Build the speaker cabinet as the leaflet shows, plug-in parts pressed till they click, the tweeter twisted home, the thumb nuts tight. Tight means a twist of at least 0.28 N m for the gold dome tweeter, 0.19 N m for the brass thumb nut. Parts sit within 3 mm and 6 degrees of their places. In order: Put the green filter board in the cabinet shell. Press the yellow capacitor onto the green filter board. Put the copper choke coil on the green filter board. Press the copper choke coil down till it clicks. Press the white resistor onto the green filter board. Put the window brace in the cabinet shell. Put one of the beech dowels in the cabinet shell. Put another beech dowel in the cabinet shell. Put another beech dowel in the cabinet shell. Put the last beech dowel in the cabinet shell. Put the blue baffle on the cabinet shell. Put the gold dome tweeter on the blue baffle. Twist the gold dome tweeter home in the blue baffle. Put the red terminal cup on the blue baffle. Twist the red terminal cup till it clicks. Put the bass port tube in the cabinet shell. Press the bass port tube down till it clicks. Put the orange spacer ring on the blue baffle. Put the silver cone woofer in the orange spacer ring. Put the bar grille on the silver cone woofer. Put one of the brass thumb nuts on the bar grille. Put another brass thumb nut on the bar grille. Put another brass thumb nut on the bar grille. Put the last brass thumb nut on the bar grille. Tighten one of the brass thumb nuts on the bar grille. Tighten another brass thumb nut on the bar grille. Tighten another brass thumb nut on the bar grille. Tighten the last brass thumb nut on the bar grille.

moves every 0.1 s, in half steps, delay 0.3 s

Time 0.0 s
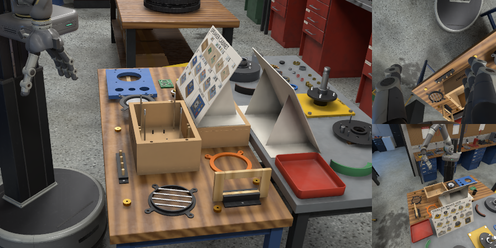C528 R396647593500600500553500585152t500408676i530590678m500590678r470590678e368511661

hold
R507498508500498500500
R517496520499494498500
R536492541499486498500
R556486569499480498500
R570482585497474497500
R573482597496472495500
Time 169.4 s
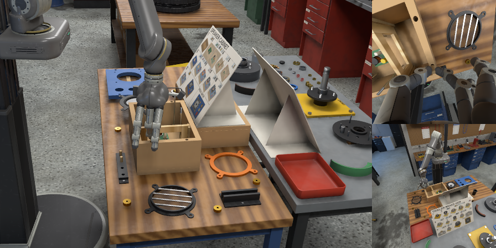C528 R482682578498600492485492401004t500484675i530594676m500511678r470599675e444538634

hold
R500500500
hold
hold
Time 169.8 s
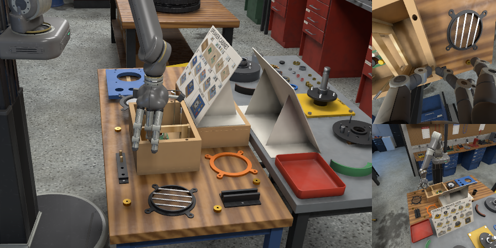C528 R482684578498600492485492401004t500484675i530594676m500511678r470599675e445539634

hold
R500506500
R500512500
R500510500
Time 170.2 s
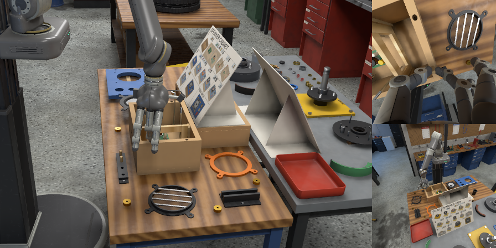C528 R482684578498600492485492401004t500484675i530594676m500511678r470599675e445539634

hold
hold
Rt500508497m500487495r500499500
R500498500t500503499m500496498
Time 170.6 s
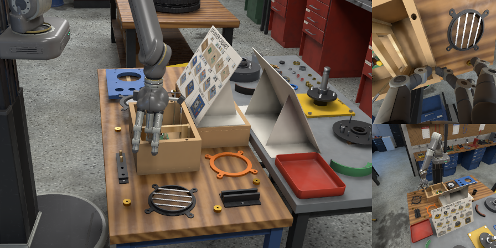C528 R482686578498600492485492401004t500484675i530594676m500511678r470599675e446540634

Rt500499500m500501500r500501500
R498496501t500498500m500502500r500501500
R500486500t500496500m500503500
R500474500t500496500m500503500
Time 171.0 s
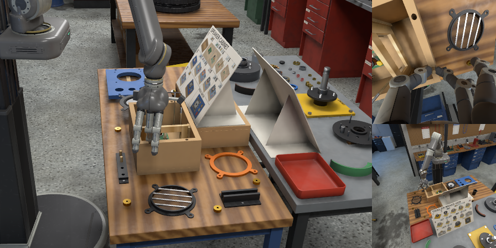C528 R482686578498600492485492401006t500483675i530594676m500512678r470598675e446540634

R500474500i500502499m500503500r500501499
R500480500t500499500i500514493m500504500r500512492
R500488500i500520489r500519488
R500492500t500499500i500517490r500519487
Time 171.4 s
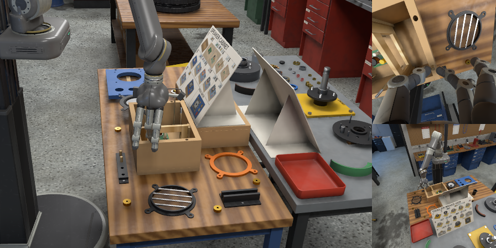C528 R482682578498600492485492401013t500480675i530594676m500516678r470599675e444538634

Ri500517488r500514489
Rr500508493
Ri500509493r500506495
hold
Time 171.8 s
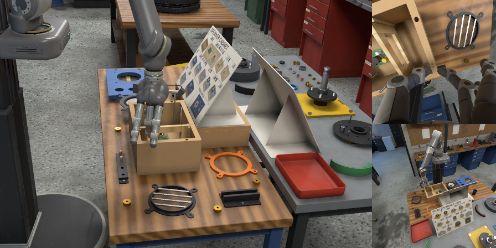C528 R482679578498600492485492402017t500479675i530613666m500519678r470617663e443536635

Ri500503498
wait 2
R486498496500504500500t500498501m500503500
R465496490499510498500
R437494477499518498500m500502500
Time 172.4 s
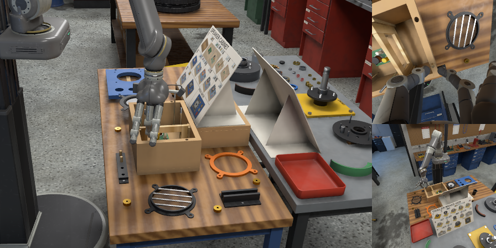C528 R482679578498600492485492401017t500478675i530625657m500519678r470624657e443536635

R411494468501526498500t500499500
R395496465501532496500
R386500461501534496500
R384502462499534496500
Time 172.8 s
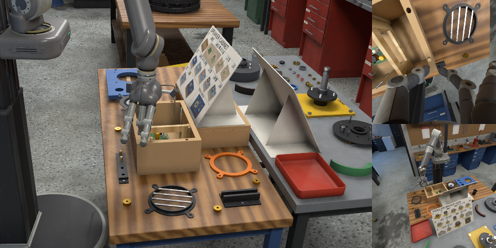C528 R474679576498600491477491403021t500477676i530625657m500521678r470624657e440534634

R384504462499534496500
R384504462499534496500
R383502460499534496500
R386502461499532498500
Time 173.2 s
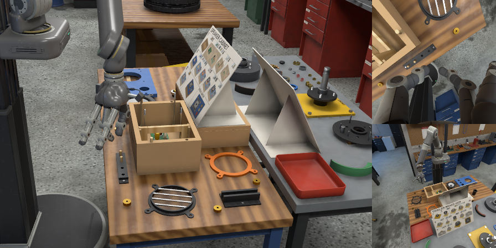C528 R450679567500600492453493412022t500476676i530625657m500521678r470624657e431527625

R391504464499532498500
R407502470498528499500
R423502475498522499500
R447502485499516498500
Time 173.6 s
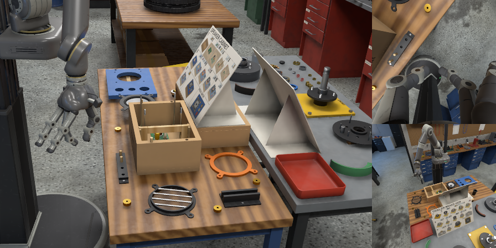C528 R427679560501600491434494425022t500476676i530625657m500521678r470624657e420524613

R469500488500510500500
R488500495
hold
R500500500
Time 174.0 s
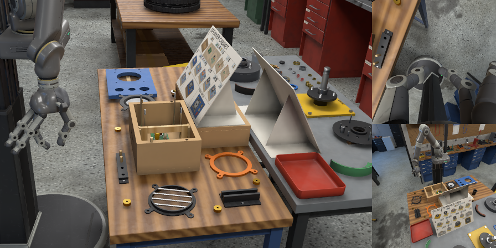C528 R407680553501600490420495440022t500476676i530625657m500521678r470624657e410523605

hold
B500500501
B500500507
B500500519
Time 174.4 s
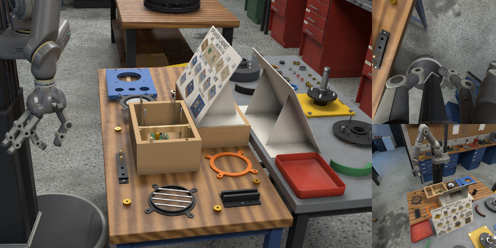C528 R405680553501600490419495442022t500476676i530625657m500521678r470624657e410523605

B500500533
B500500545
R501500502 B500500555
R501500502 B500500563
